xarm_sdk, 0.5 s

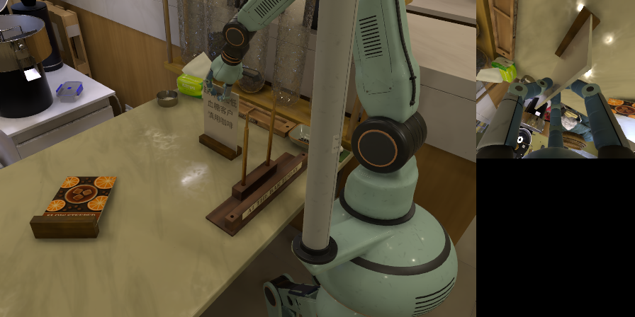R 470 168 217, 41 6 -91, -39 91 -12, 13, tips 0 -14 147, 12 7 147, -13 8 147. Base. Camera -435 560 749, 69 -36 -63, -43 -90 3
arm.set_servo_cartesian([470.4, 167.6, 216.9, -172.6, 23.2, -154.0])
arm.set_gripper_position(77)
arm.move_thumb(0.0, -14.2, 146.8)
arm.move_index(12.1, 7.3, 147.3)
arm.move_middle(-12.9, 7.7, 147.1)
base.move(0.0, 0.0, 0.0)

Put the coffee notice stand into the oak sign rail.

arm.set_servo_cartesian([470.5, 167.5, 216.6, -172.6, 23.2, -154.0])
arm.set_gripper_position(0)
arm.move_thumb(0.0, -1.4, 141.6)
arm.move_index(-3.9, -1.8, 139.4)
arm.move_middle(2.5, -1.1, 139.7)
base.move(-0.2, 0.0, 0.0)
